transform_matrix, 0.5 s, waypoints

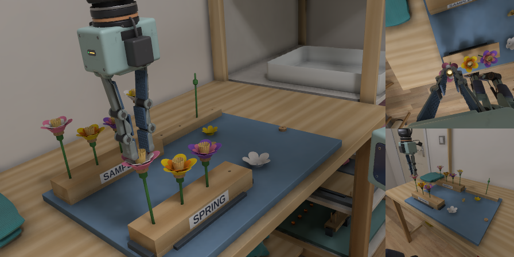R 298 434 214, 0 0 -100, 41 -91 0, 20. Base. Camera -259 545 470, 86 -32 -40, -38 -92 -10
matrix: 0.911 0.413 0.004 0.298 0.413 -0.911 -0.002 0.434 0.003 0.003 -1.000 0.214; gripper: 0.020
base: 0.000 0.000 0.000

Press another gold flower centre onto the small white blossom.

matrix: 0.911 0.413 0.005 0.297 0.413 -0.911 -0.001 0.432 0.004 0.003 -1.000 0.204; gripper: 0.013
